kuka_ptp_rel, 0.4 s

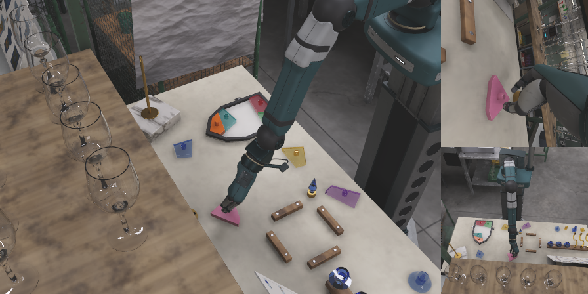R joints -15 76 83 -22 -38, 681 158 54, 30 -30 -90, 71 70 0, 17, tips 15 25 124, 15 69 125, 6 43 74. Torso joints 892. Camera 989 911 1151, -24 -64 -73, -93 37 -1

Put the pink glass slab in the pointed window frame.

PTP_REL {A1 -1.02, A2 5.10, A3 1.81, A4 -17.39, A5 -17.68}
GRIP(16.0)
